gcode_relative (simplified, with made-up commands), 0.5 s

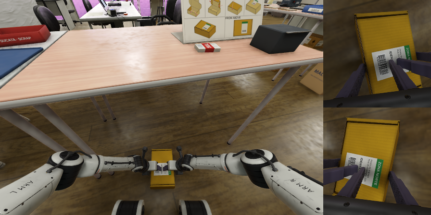R 395 -54 134, 15 31 -94, 7 -95 -31, 65. L 394 46 134, 17 -30 -94, -3 -95 30, 65. Base. Head 0 46. Camera 151 0 981, 69 0 -72, 0 -100 0

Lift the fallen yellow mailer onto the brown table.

T1 G91 G1 X0.0 Y0.0 Z0.0 A0.0 B0.0 C0.0 S62.3
T2 G91 G1 X0.0 Y0.0 Z0.0 A0.0 B0.0 C0.0 S62.4
M100 (base) -20.7 -0.1 1.1
